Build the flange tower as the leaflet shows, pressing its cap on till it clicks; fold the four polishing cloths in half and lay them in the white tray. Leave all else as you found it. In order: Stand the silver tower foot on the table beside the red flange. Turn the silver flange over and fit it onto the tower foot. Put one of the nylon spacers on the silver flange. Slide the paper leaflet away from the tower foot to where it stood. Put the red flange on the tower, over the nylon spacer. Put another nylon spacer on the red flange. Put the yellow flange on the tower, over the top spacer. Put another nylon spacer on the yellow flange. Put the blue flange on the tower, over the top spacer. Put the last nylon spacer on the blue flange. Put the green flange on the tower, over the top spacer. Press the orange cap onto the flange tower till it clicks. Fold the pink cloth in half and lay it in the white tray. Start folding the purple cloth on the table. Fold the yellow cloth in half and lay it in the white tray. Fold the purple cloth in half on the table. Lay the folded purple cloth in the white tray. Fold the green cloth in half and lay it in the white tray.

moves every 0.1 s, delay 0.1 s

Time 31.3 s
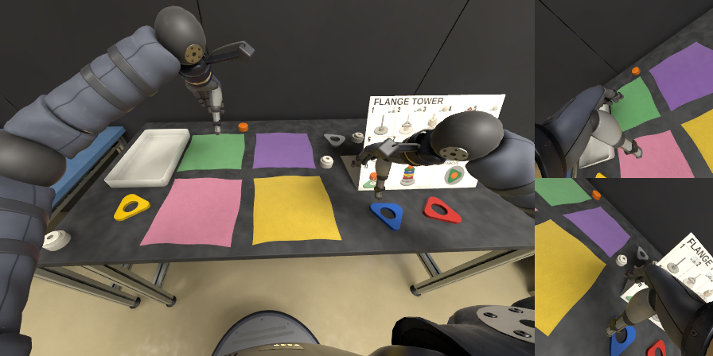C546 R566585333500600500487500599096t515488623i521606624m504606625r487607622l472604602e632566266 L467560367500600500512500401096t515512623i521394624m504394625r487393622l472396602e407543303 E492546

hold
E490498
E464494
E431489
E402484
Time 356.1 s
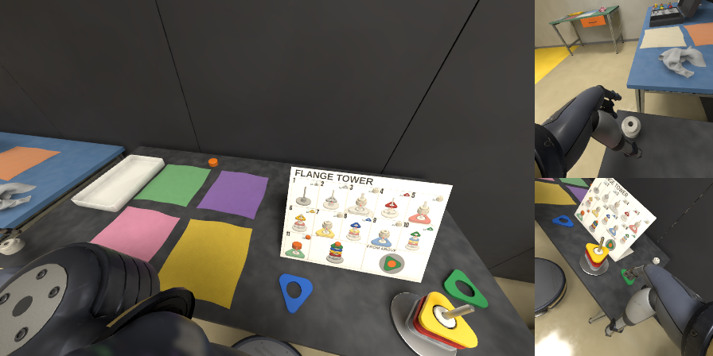C542 R639591234484599496476500597096t516488623i524606624m507606625r490541566l478539559e609536151 L285627326485590542595501532072t515512623i515394624m506456574r490460566l479461559e372566258 E530542

hold
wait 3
Li501500500m500500502
Li503500500m499498515
Li506500500m498485536
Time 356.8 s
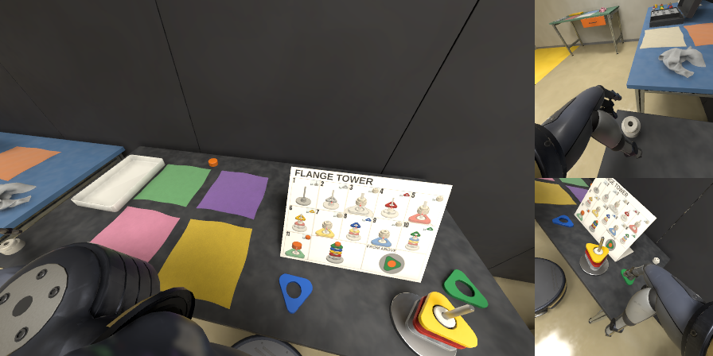C542 R639591234484599496476500597096t516488623i524606624m507606625r490541566l478539559e609536151 L285627326485590542595501532072t515512623i516395624m506456575r490460566l479461559e372566258 E530542

Li507499500m499453546
Li506499500m501442534
Lm502457514
Lm502478501
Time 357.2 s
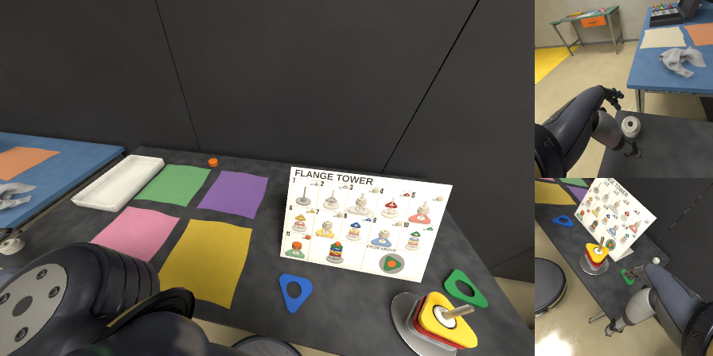C542 R639591234484599496476500597096t516488623i524606624m507606625r490541566l478539559e609536151 L285627326485590542595501532096t515512623i523394624m505408625r490460566l479461559e372566258 E530542

Lm500491500
hold
hold
hold
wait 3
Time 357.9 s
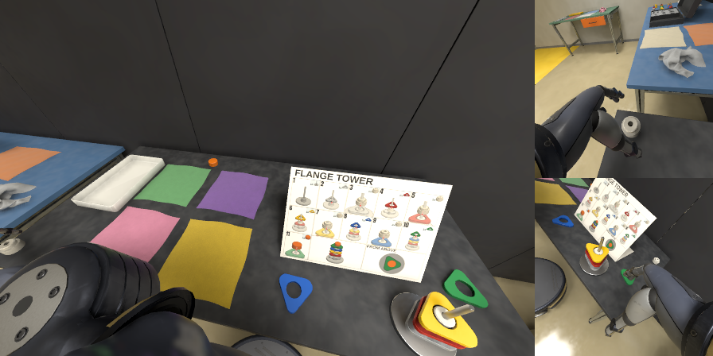C542 R639591234484599496476500597096t516488623i524606624m507606625r490541566l478539559e609536151 L285627326485590542595501532096t515512623i524394624m506394625r490460566l479461559e372566258 E530542

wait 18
L499505500t500490501i500508501m500505500
L498510501t500483501i500517501m500512500
L497515501500499499500t500485501i500516501m500513500
L496518501t500493500i500506500m500512500
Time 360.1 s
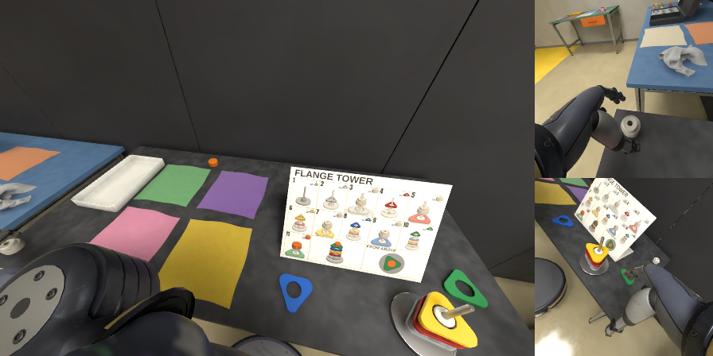C542 R639591234484599496476500597096t516488623i524606624m507606625r490541566l478539559e609536151 L284629326485590542595500532081t515500624i524406625m506402625r490460566l479461559e372567259 E530542

L496518500t500495500i500503500m500502500
L498516501t500488500i499507500m500504500r500500498l500500499
L499515501t500499500i500502500r499500500l500501500
L499514500r500500501
